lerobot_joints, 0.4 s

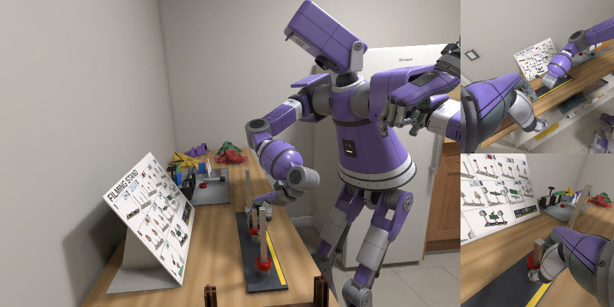R joints 96 -2 -105 81 -132 110 3, 492 25 855, 44 3 -90, 6 -100 -1, 21, tips 15 22 124, 15 71 125, 7 44 66, -10 42 59. L joints 18 66 60 135 117 -105 19, 259 294 1163, -13 -22 -97, -86 50 0, 29, tips 15 -16 124, 15 -78 125, 7 -43 74, -10 -40 66. Torso joints 450. Base. Camera 858 626 1283, -43 -87 -25, -89 46 -6
{"right_j1.pos": 95.7, "right_j2.pos": -2.4, "right_j3.pos": -104.8, "right_j4.pos": 81.3, "right_j5.pos": -131.7, "right_j6.pos": 110.2, "right_j7.pos": 2.8, "right_grip.pos": 22, "right_thumb_x.pos": 14.6, "right_thumb_y.pos": 22.0, "right_thumb_z.pos": 124.2, "right_index_x.pos": 15.1, "right_index_y.pos": 71.1, "right_index_z.pos": 125.1, "right_middle_x.pos": 6.5, "right_middle_y.pos": 44.2, "right_middle_z.pos": 66.1, "right_ring_x.pos": -9.7, "right_ring_y.pos": 41.9, "right_ring_z.pos": 58.7, "left_j1.pos": 17.7, "left_j2.pos": 65.7, "left_j3.pos": 60.0, "left_j4.pos": 134.8, "left_j5.pos": 117.3, "left_j6.pos": -104.7, "left_j7.pos": 18.8, "left_grip.pos": 31, "left_thumb_x.pos": 14.8, "left_thumb_y.pos": -16.0, "left_thumb_z.pos": 124.0, "left_index_x.pos": 14.8, "left_index_y.pos": -77.6, "left_index_z.pos": 125.2, "left_middle_x.pos": 6.6, "left_middle_y.pos": -43.4, "left_middle_z.pos": 74.1, "left_ring_x.pos": -9.8, "left_ring_y.pos": -40.2, "left_ring_z.pos": 66.2, "t1.pos": 450.2, "forward.pos": 0.0, "left.pos": 0.0, "turn_left.pos": 0.0}

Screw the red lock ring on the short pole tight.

{"right_j1.pos": 92.8, "right_j2.pos": -10.9, "right_j3.pos": -99.8, "right_j4.pos": 61.4, "right_j5.pos": -124.9, "right_j6.pos": 115.4, "right_j7.pos": 12.1, "right_grip.pos": 6, "right_thumb_x.pos": 16.6, "right_thumb_y.pos": 30.8, "right_thumb_z.pos": 123.3, "right_index_x.pos": 16.2, "right_index_y.pos": 62.9, "right_index_z.pos": 124.0, "right_middle_x.pos": 6.2, "right_middle_y.pos": 45.2, "right_middle_z.pos": 63.1, "right_ring_x.pos": -10.7, "right_ring_y.pos": 43.2, "right_ring_z.pos": 55.7, "left_j1.pos": 17.6, "left_j2.pos": 65.6, "left_j3.pos": 59.9, "left_j4.pos": 134.8, "left_j5.pos": 117.2, "left_j6.pos": -104.7, "left_j7.pos": 18.7, "left_grip.pos": 31, "left_thumb_x.pos": 14.2, "left_thumb_y.pos": -15.5, "left_thumb_z.pos": 124.0, "left_index_x.pos": 14.8, "left_index_y.pos": -77.7, "left_index_z.pos": 125.2, "left_middle_x.pos": 6.6, "left_middle_y.pos": -43.2, "left_middle_z.pos": 73.8, "left_ring_x.pos": -9.9, "left_ring_y.pos": -40.1, "left_ring_z.pos": 65.4, "t1.pos": 450.5, "forward.pos": -0.1, "left.pos": 0.0, "turn_left.pos": 0.0}
